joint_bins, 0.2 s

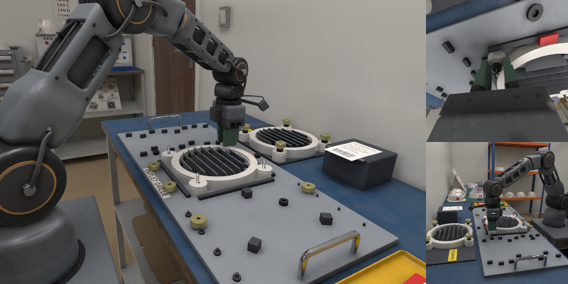R joints -21 32 87 0 61 25, 535 183 850, 0 0 -100, -7 -100 0, 25. Torso joints 361. Base. Camera 132 -475 1129, 45 82 -35, 88 -47 3

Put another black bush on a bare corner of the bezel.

128 127 127 128 130 128 87 128 128 128 128
